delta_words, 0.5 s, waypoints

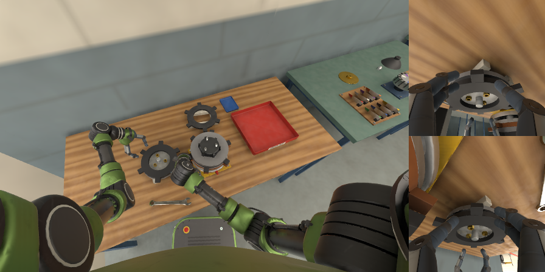R -143 829 312, -36 92 15, -31 4 -95, 63, tips 0 -41 146, 12 39 147, -12 38 146. L -357 837 417, 34 92 -20, 57 -3 82, 63, tips 0 41 145, 12 -39 146, -12 -39 146. Base. Camera 1718, 0 85 52, 100 0 0

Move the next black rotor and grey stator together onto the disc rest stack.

R right 58 up 126 away 3 tipnear 2 cw 1 tipright 4 close 1t500500500i500500500m500500500 L right 99 up 45 away 21 tipaway 3 cw 7 tipleft 6 open 1t500500500i500500500m500500500 B500500500
